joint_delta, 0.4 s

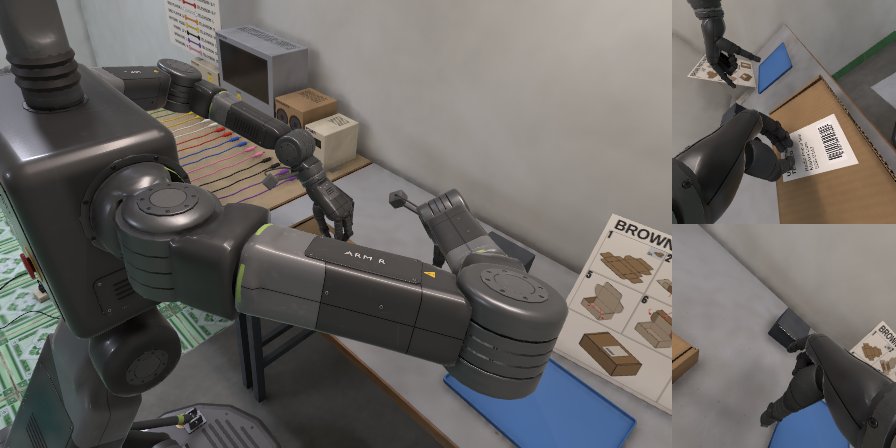R joints 88 62 -105 106 51 -48 58, 511 -281 952, 1 0 -100, 100 8 1, 72, tips 15 -12 123, 15 106 123, 6 43 74, -10 40 66, -21 39 59. L joints 75 27 -99 93 84 -36 -21, 450 -17 896, 9 -4 -100, -13 99 -5, 11, tips 15 -34 124, 24 -60 125, 6 -60 125, -10 -41 66, -21 -39 60. Torso joints 367. Base. Camera -112 -578 1555, 56 55 -61, 73 -68 6

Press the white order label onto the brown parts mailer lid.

R500499500497502501498501t500500500i500500500m500500500r500500500l500500501 L493496499490495504495501t500500500i500500500m500500500l500500500 B500500500
